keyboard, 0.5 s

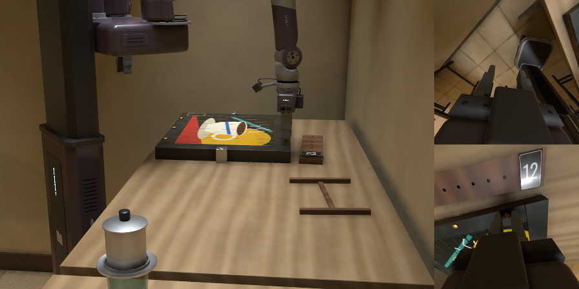R 199 394 1553, 1 100 0, -19 0 -98, 22. L -338 269 2009, 0 100 0, 56 0 -83, 50. Base. Camera 456, 0 26 96, 100 0 0

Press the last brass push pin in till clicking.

R> r6 s1 x22
